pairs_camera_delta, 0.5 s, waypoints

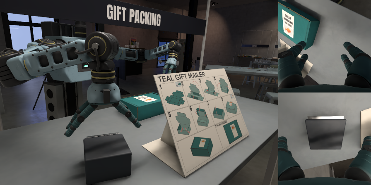R -95 101 478, -3 97 26, 94 -6 33, 112, tips 19 -89 117, 19 91 116, -19 91 116, -19 -91 116. L 186 -87 1106, -22 97 -13, 40 21 89, 88, tips 18 52 131, 19 -52 131, -19 -52 131, -19 52 131. Base. Camera 349, 3 -97 -26

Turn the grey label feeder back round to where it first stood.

R: position x=+2 y=+50 z=+15 rotation rx=-0.2 ry=-0.8 rz=+0.0 thumb thumb_x=+0 thumb_y=+13 thumb_z=+8 index index_x=+0 index_y=-14 index_z=+9 middle middle_x=+0 middle_y=-14 middle_z=+8 ring ring_x=+0 ring_y=+14 ring_z=+8 | L: position x=+0 y=+1 z=+0 rotation rx=+0.1 ry=+0.0 rz=+0.5 grip=+1 thumb thumb_x=+0 thumb_y=+0 thumb_z=+0 index index_x=+0 index_y=+0 index_z=+0 middle middle_x=+0 middle_y=+0 middle_z=+0 ring ring_x=+0 ring_y=+0 ring_z=+0 | base forward=+0 left=+0 turn_left=+0.0
